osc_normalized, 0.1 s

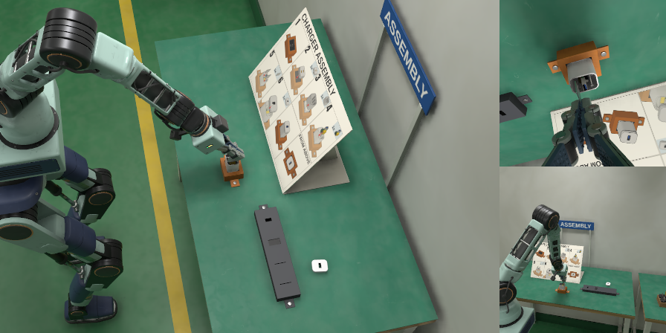R 536 -115 101, 53 0 -85, 0 100 0, 0. Base. Camera 311 -1009 1508, 15 51 -85, 97 -22 4

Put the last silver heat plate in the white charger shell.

[-0.001, 0.001, -0.004, 0.000, 0.000, 0.000, 1.00, 0.000, 0.000, 0.000]
